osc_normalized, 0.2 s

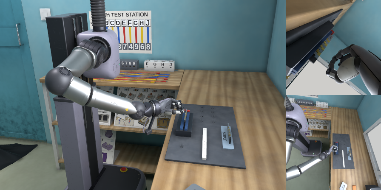R 472 -196 92, 99 4 -14, -4 100 5, 0, tips 15 33 90, 16 43 91, 5 38 54, -8 36 48. Base. Camera 565 -1156 537, -25 90 -37, 97 26 -3

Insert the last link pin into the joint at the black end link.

[-0.013, -0.022, -0.022, 0.020, -0.113, -0.032, 1.00, 0.000, 0.000, 0.000, 0.000, 0.000, 0.000, 0.000, 0.000, 0.000, 0.000, 0.000, 0.000, 0.000, 0.000, 0.000]
